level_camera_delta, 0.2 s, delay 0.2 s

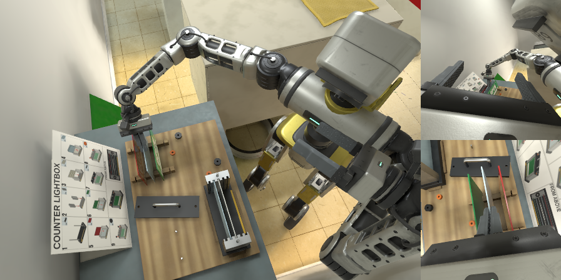R -273 860 416, 15 82 -55, -96 0 -27, 2. L 175 414 217, -72 6 69, 61 53 59, 110. Base. Camera 1845, -2 89 46, 100 3 0

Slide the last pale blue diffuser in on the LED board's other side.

R502418498500500500498 L500500500 B500500500
